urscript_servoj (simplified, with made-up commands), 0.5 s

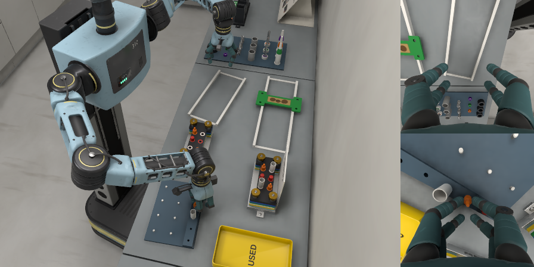R joints 85 43 -102 92 86 -74 -91, 500 -199 35, 0 1 -100, -77 64 0, 11, tips 19 -13 131, 19 15 131, -19 13 131, -19 -13 131. L joints 112 104 -104 140 -88 99 -128, 296 355 171, 0 0 -100, -96 -27 0, 67, tips 19 41 131, 19 -41 131, -19 -41 131, -19 41 131. Torso joints 729. Base. Camera 798 -768 1115, -31 58 -75, 88 47 1
right: servoj([1.4782, 0.7577, -1.7826, 1.6032, 1.4931, -1.2918, -1.5828])
right: rq_move(229)
right: set_thumb([0.019, -0.013, 0.131])
right: set_index([0.019, 0.015, 0.131])
right: set_middle([-0.019, 0.013, 0.131])
right: set_ring([-0.019, -0.013, 0.131])
left: servoj([1.9490, 1.8215, -1.8133, 2.4386, -1.5362, 1.7230, -2.2419])
left: rq_move(103)
left: set_thumb([0.019, 0.041, 0.131])
left: set_index([0.019, -0.041, 0.131])
left: set_middle([-0.019, -0.041, 0.131])
left: set_ring([-0.019, 0.041, 0.131])
set_torso([0.729])
set_base([0.000, 0.000, 0.0000])

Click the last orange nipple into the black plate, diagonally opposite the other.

right: rq_move(255)
right: set_thumb([0.019, -0.006, 0.129])
right: set_index([0.019, 0.006, 0.128])
right: set_middle([-0.019, 0.007, 0.128])
right: set_ring([-0.019, -0.006, 0.128])
left: rq_move(101)
left: set_index([0.019, -0.043, 0.131])
left: set_ring([-0.019, 0.042, 0.131])
set_base([0.000, 0.000, 0.0004])
